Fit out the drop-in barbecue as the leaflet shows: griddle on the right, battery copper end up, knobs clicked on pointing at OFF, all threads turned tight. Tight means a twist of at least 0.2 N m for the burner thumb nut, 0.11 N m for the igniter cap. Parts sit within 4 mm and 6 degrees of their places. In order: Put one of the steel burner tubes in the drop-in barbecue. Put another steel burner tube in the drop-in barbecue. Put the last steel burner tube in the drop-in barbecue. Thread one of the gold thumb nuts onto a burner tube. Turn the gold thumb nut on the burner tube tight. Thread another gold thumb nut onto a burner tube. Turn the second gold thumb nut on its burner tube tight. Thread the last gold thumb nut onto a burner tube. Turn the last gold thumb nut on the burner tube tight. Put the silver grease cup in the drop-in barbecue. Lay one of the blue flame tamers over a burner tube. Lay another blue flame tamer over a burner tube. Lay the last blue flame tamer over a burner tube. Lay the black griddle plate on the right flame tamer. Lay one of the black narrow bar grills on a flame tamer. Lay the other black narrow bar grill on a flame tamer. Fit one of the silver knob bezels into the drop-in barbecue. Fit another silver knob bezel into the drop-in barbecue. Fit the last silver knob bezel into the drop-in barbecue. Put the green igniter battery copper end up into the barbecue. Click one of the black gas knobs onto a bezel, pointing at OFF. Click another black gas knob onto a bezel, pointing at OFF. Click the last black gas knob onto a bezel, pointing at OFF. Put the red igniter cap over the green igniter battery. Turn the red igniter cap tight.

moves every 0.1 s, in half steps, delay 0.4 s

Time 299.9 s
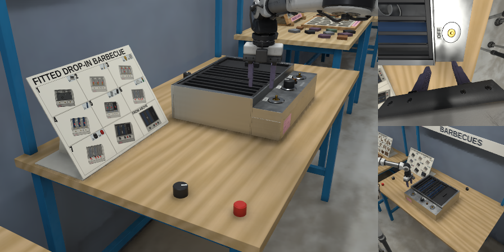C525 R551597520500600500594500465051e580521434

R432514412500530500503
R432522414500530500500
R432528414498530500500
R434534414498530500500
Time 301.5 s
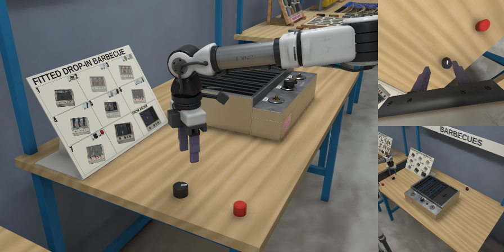C525 R496617448501600501535500406054e582544429

hold
hold
hold
hold
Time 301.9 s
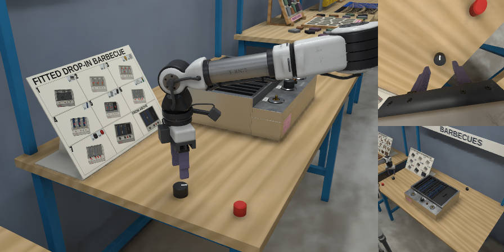C525 R493621444500600500531500405054e580546430

R500520502
R498542506
R498558506
R498560504
R500554502
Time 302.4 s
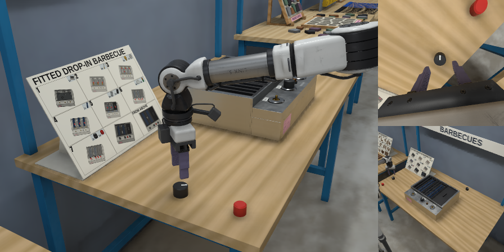C525 R493621444500600500531500405054e580547430

R500538500
R500520500
R500506500
hold
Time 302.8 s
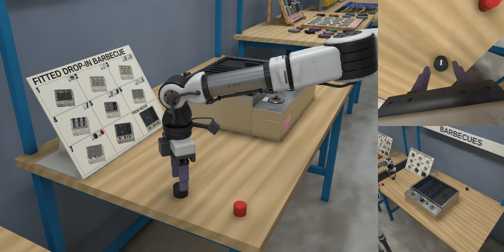C525 R492633446500600500531500405054e579553433

R500500498500500500460
R500500498500500500460
R500500500502500500460
hold
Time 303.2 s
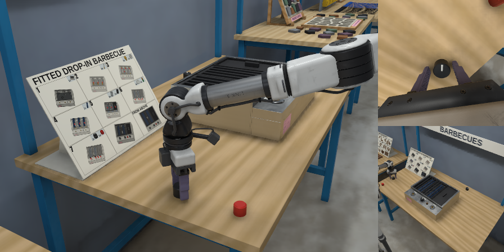C525 R492637446500600500531500405054e579555434

R500500500500500500460
R500500500500500500490
R500500500500500500490
R500500500500500500490
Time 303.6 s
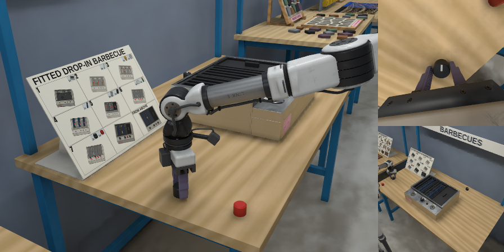C525 R492637445500600501531501405037e579555434

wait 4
R502476502500498500500
R508452510500492500500
R531442537500470500500
R556450565500448500500
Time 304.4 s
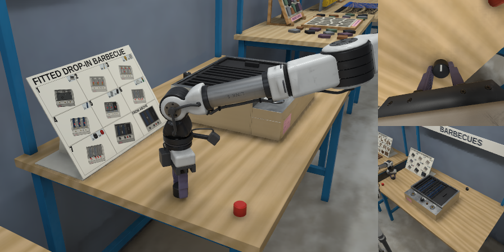C525 R492637445500600501531501405036e579555434

R566456578500438500500
R570458582502434498500
R570458584502434498500e519472475
R570458584502434498500
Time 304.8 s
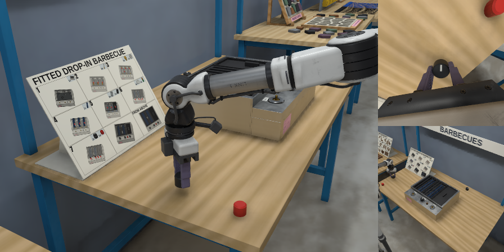C525 R497628451500600500544500410036e583547427

R570458584500434498500
R570458582500432498500
R570458584502432500500
R570458584502434500500
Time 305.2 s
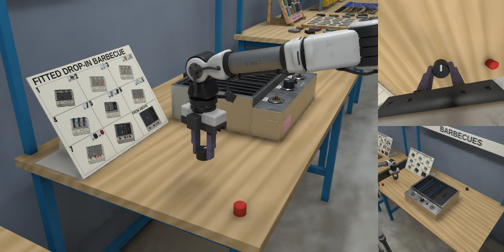C525 R511619468499600500580501440036e588540422

R570458584502434498500
R570458584500434498500
R570460584500434498500
R572464584502432500500
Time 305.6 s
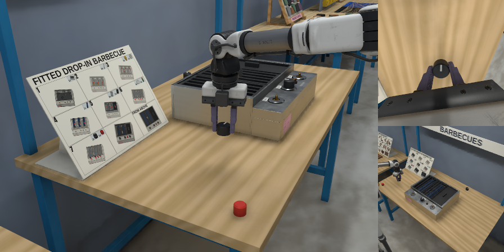C525 R524612483499600500598501479036e589535421

R572472586502430500500
R574480588502430498500
R574486588500430498500
R574492588500430498500
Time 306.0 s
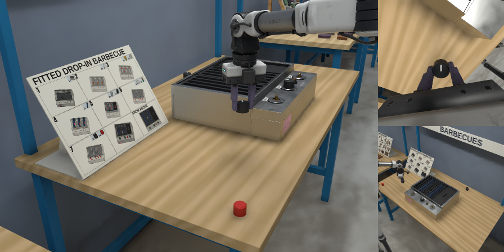C525 R541602502500600500595500532036e585526426

R574496588500430500500
R570502584502432500500
R554516563502448500500
R533528539500468498500
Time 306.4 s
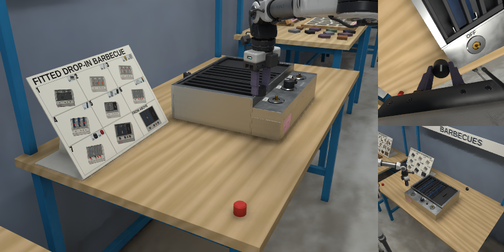C525 R557598521500600500567500574036e579520437

R516522518500484498500
hold
hold
hold
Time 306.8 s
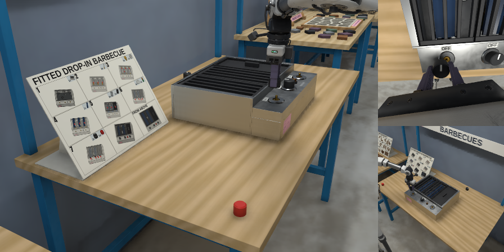C525 R569600536499600500531500595036e572519449

hold
hold
hold
R500516500
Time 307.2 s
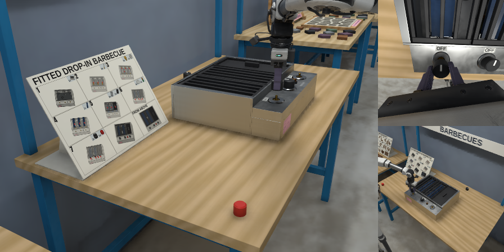C525 R571602537500600500527500596036e572519450

R500532500500502502500
R502534500
R502528502
R500524500
R500522500
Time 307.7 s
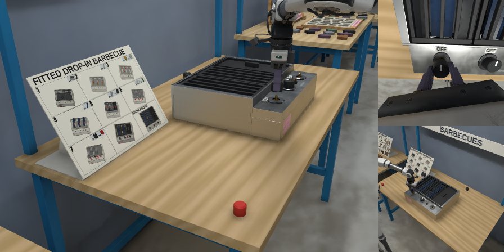C525 R571605537500600500527500596036e571521450

R500514500
hold
hold
R500510500
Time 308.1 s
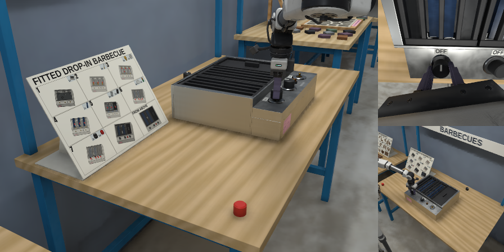C525 R571611537499600500528500596036e570523451

R500516500
R500520500
R500522500
R500522500
hold
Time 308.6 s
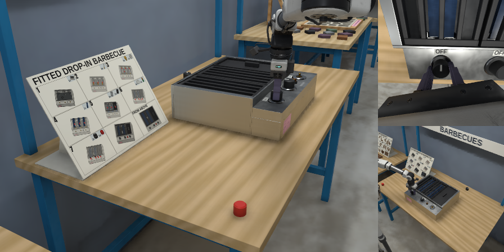C525 R571611537499600500528500596036e570523451

hold
R500516500500500498500
R500510500
R500502500
R500496500
hold
R500494500
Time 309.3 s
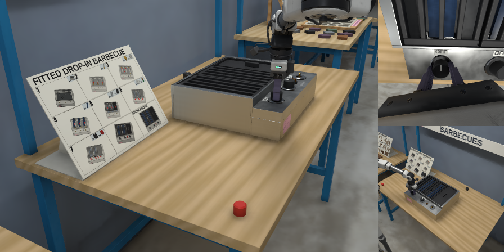C525 R571611537499600500528500596036e570524452

hold
hold
R500498500
R500500500500500500512
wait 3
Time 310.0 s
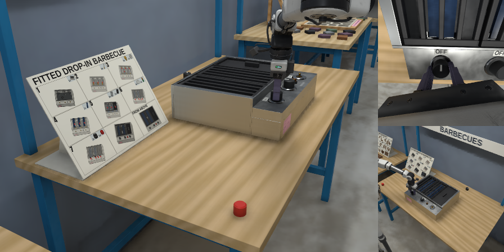C525 R571611537499600500528500596036e570523451

R500498500
R500480500
R500458500
R502446500
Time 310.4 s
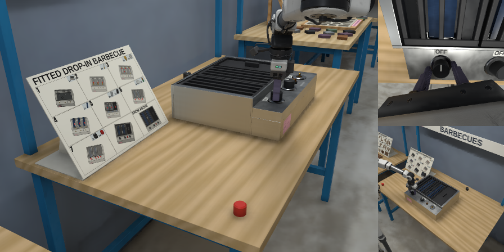C525 R571611537499600500528500596048e570523452

R500450500
R500470500
R500490500
hold
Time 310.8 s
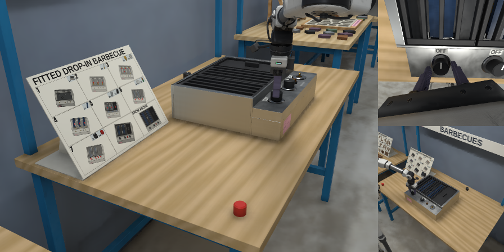C525 R571605537499600500528500596048e572519450

hold
B502499500
B505495500
B511489500
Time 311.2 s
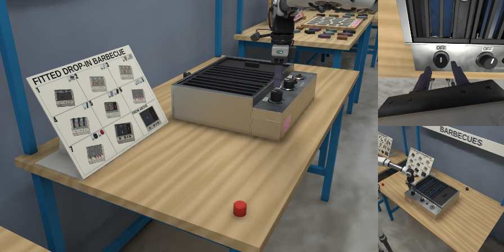C525 R571600537499600500528500596048e572517450

B516483500
B522477500
B526473501
R500500500 B531468501
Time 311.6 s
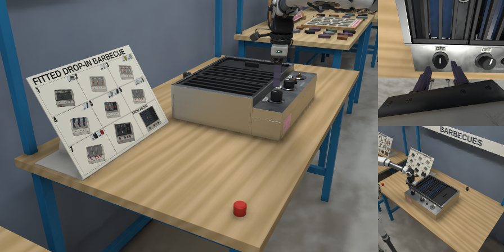C525 R570600540499600500528500596048e571517453

B534465501
B537461500
B539459501
B541457501
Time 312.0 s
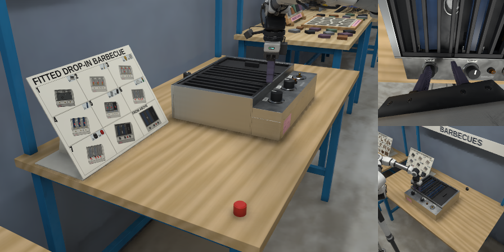C525 R566600554499600500527500596048e568517467

B542457501
B542457500
B541458500
B539459501
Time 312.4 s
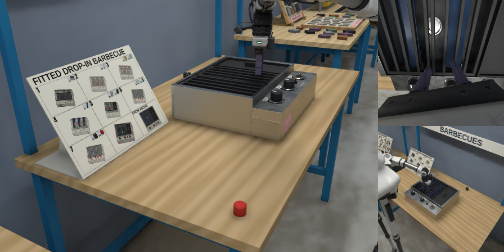C525 R560600577499600500527500596048e562517490

B537462501
B534465501
B530469500
B526473500
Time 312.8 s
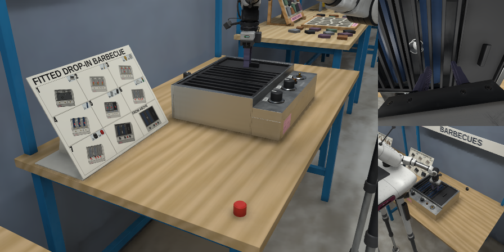C525 R553600601499600500527500596048e555517514

B521478500
B516483501
B510489501
B505495500
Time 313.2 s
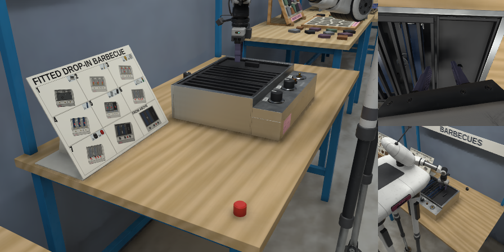C525 R548600619499600500527501596048e550517532

hold
hold
hold
hold
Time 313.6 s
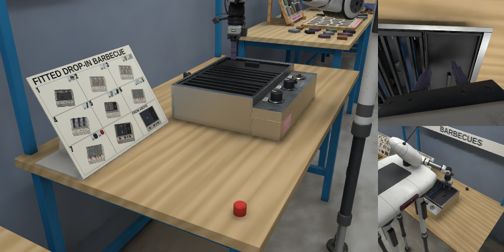C525 R546600626499600500527501596048e548517538

R484502518500510500500
R467502541500522500500
R450504563500534500500
R438506578500540500503
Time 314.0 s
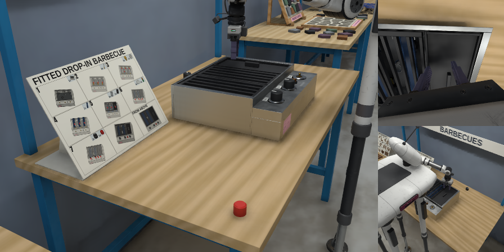C525 R546600625499600500527500596048e548517538

R432506584500544500500
R430504584500546500504
R428504584500546500500
R430508584500546500500
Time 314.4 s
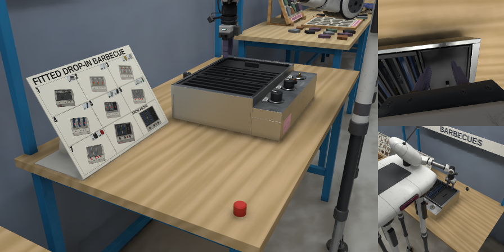C525 R536600637499600500547500588048e543521549

R432520584500544502500
R434532580500542502500
R436544578500542502500
R436552576500542502503
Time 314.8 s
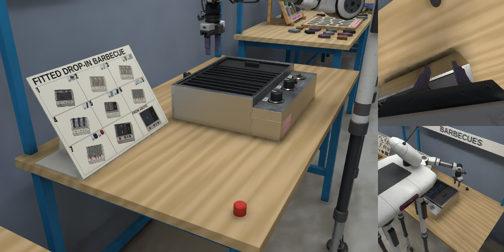C525 R522601655501600500573500568052e539527568

R438556574502540502500
R442554570502536500500
R455552551500528502500
R473546531500518502500
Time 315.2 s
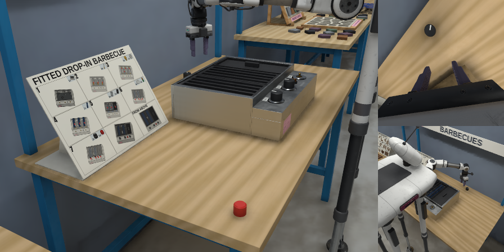C525 R508609672500600499591500543052e538537588

R486528512
R494510504
hold
hold
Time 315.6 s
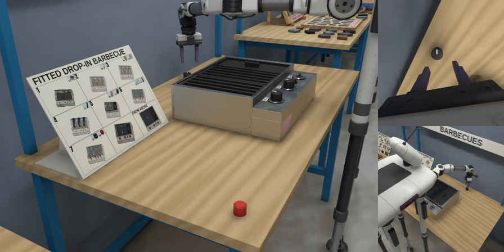C525 R499620683501600499597499523055e543546606

hold
hold
hold
R500498500500502500500
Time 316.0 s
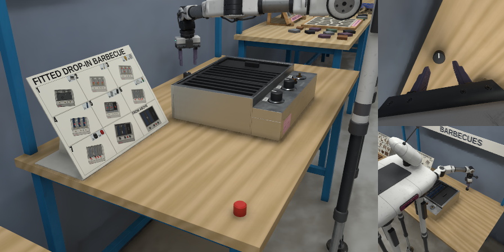C525 R498621683500600500597500522055e543547607

hold
R500500500500500500500
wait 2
R496520502
R492540506
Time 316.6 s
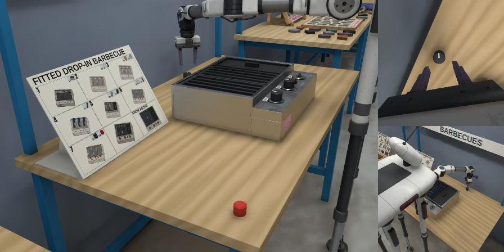C525 R498621683500600500598500522055e543547606

R494558508
R496562506
R498554502
R498538500
R500520500
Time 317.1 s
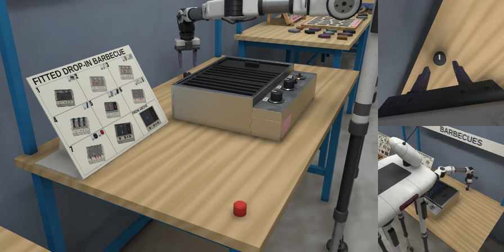C525 R497627684500600500598500522055e545551610

hold
hold
R500498500500500500460
R500500500500500500460
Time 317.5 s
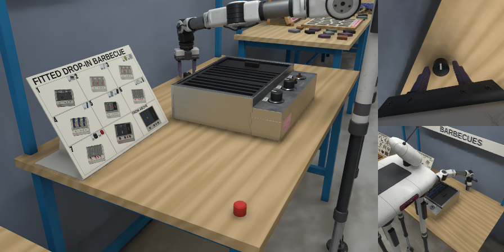C525 R497637685500600500598500522055e547556613

R500500500500500500460
hold
R500500500500500500460
R500500500500500500461
hold
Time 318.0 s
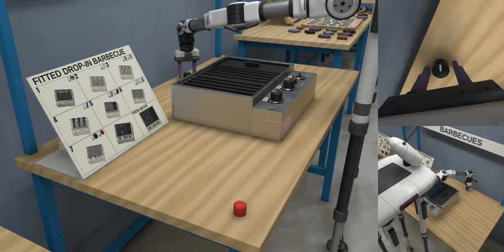C525 R497637685500600500598500522055e547556613

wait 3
R500476500
R498450500
R498424500
R500412502
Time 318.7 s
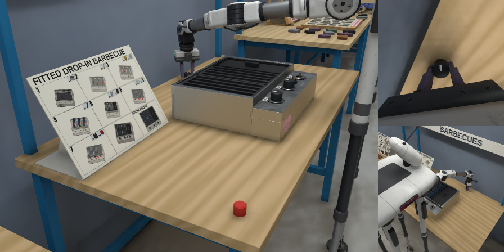C525 R497637685500600500598500522036e547556613

R500404500500500500500
R500404500
R500404500
R500408500
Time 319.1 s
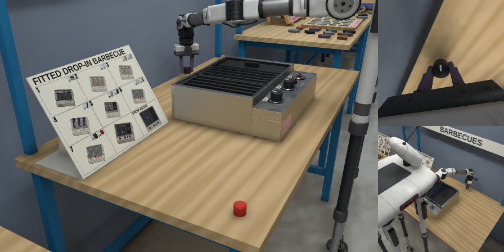C525 R497626685500600500598500522036e545548609

R500420500
R500438500
R500466500
hold
